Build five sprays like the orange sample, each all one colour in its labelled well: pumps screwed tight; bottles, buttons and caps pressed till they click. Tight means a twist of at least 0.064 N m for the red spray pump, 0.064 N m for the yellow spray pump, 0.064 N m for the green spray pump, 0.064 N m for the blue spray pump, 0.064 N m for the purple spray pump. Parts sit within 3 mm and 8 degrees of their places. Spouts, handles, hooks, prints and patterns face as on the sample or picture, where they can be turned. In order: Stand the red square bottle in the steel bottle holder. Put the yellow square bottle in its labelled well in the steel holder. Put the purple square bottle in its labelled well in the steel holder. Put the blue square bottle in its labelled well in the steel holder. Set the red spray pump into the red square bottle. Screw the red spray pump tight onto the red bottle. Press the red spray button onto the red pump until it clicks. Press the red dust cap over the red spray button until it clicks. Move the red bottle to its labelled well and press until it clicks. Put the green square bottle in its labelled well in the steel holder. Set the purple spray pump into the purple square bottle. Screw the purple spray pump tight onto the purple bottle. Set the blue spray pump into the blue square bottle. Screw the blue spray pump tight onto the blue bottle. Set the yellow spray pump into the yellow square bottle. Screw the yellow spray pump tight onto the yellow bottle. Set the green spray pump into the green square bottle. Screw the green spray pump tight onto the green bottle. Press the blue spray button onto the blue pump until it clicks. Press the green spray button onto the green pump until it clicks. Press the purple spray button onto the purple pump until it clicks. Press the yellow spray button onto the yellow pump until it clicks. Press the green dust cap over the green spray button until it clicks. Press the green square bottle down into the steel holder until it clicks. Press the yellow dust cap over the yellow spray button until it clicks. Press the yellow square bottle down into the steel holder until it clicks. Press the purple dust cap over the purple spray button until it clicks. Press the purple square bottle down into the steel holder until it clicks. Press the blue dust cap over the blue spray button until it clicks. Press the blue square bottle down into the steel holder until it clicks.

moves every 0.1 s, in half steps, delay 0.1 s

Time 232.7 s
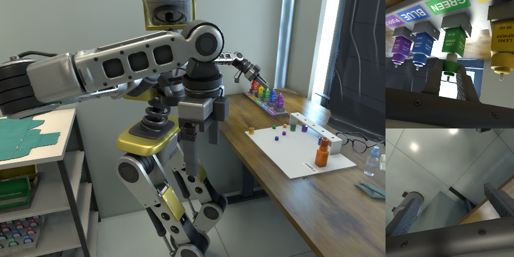C526 R502576367500600500539500592110e432535357 L596620609572562469539500592024e493576593

L500502500
L500498500
L500496500
hold
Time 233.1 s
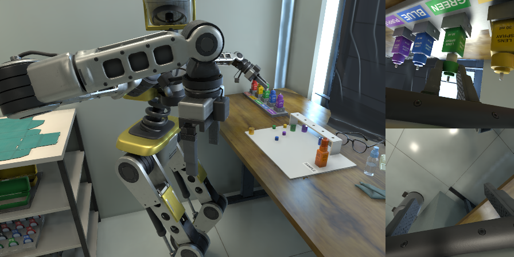C526 R502576367500600500539500592110e432535357 L596620609572562469539500592024e493576594

L500500500
L500504500
L500508500
L500508500
